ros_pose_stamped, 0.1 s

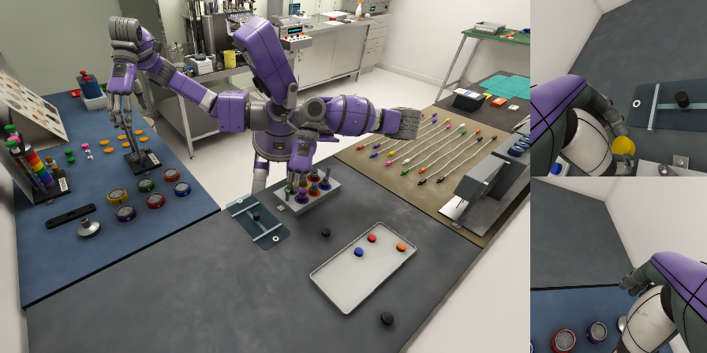R 402 -418 307, 0 0 -100, 100 0 0, 96, tips 15 -12 123, 21 106 124, 4 106 125, -13 107 122. L 463 54 128, 0 0 -100, -98 19 0, 17, tips 15 -30 124, 24 -63 125, 6 -63 125, -10 -42 56. Base. Camera 1085 0 672, -77 -5 -64, -7 100 1
right_pose: {position: {x: 0.4022, y: -0.4178, z: 0.3071}, orientation: {x: -0.707, y: -0.707, z: 0.000, w: 0.000}}
right_gripper: {position: 0.0960}
right_thumb: {thumb_x: 0.0149, thumb_y: -0.0120, thumb_z: 0.1231}
right_index: {index_x: 0.0211, index_y: 0.1056, index_z: 0.1242}
right_middle: {middle_x: 0.0039, middle_y: 0.1063, middle_z: 0.1253}
right_ring: {ring_x: -0.0125, ring_y: 0.1067, ring_z: 0.1216}
left_pose: {position: {x: 0.4629, y: 0.0539, z: 0.1280}, orientation: {x: 0.635, y: -0.773, z: 0.002, w: 0.002}}
left_gripper: {position: 0.0173}
left_thumb: {thumb_x: 0.0153, thumb_y: -0.0304, thumb_z: 0.1237}
left_index: {index_x: 0.0239, index_y: -0.0625, index_z: 0.1247}
left_middle: {middle_x: 0.0058, middle_y: -0.0629, middle_z: 0.1251}
left_ring: {ring_x: -0.0099, ring_y: -0.0424, ring_z: 0.0563}
base: {forward: 0.0000, left: 0.0000, turn_left: 0.000}

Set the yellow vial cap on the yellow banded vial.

right_pose: {position: {x: 0.4022, y: -0.4179, z: 0.3070}, orientation: {x: -0.707, y: -0.707, z: 0.000, w: 0.000}}
left_pose: {position: {x: 0.4631, y: 0.0539, z: 0.1279}, orientation: {x: 0.635, y: -0.773, z: 0.002, w: 0.002}}
left_gripper: {position: 0.0024}
left_thumb: {thumb_x: 0.0163, thumb_y: -0.0439, thumb_z: 0.1197}
left_index: {index_x: 0.0226, index_y: -0.0553, index_z: 0.1226}
left_middle: {middle_x: 0.0063, middle_y: -0.0557, middle_z: 0.1225}
left_ring: {ring_x: -0.0099, ring_y: -0.0424, ring_z: 0.0562}
base: {forward: -0.0092, left: 0.0035, turn_left: 0.000}
